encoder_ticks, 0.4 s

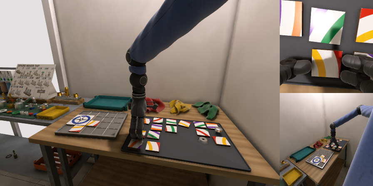R joints 109 43 -125 116 -65 3 -43, 677 -257 18, 1 0 -100, -92 -39 0, 51, tips 0 -37 161, 15 36 162, -15 36 162. Torso joints 634. Base. Camera 225 -571 390, 79 54 -29, 56 -83 -1
3288,2535,628,3366,1310,2079,1555,51,0,-37,161,15,36,162,-15,36,162,634,0,0,2048

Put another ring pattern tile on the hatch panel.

3283,2535,628,3364,1313,2074,1553,51,0,-37,161,15,36,162,-15,37,162,634,0,0,2048
